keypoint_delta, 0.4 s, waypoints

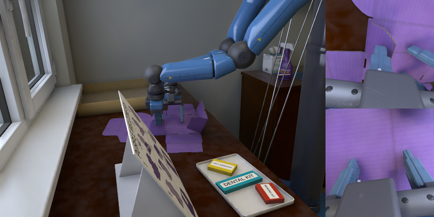R 16 483 1158, 1 88 -47, -100 0 -3, 80. L -41 447 1060, 1 97 26, 2 -26 97, 0. Base. Camera 503, -2 34 94, 100 5 0

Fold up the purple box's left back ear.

R501508499501500500501501500 L499531516502493519502496520 B500500500
